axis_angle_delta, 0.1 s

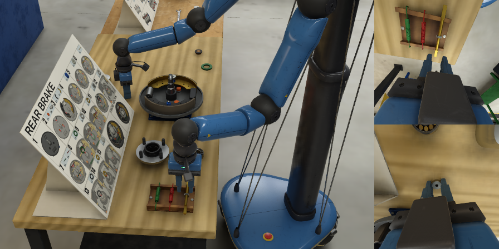R 641 -247 876, 0 0 -100, 0 -100 0, 24. L 509 420 969, 1 0 -100, -97 26 -1, 25. Base. Camera 677 1421 2038, -13 -77 -63, -98 18 -1

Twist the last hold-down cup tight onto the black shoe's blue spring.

right position: 0.0 0.1 1.0; gripper: 0.0
left position: 0.0 0.0 0.0
base: 0.0 0.0 0.0
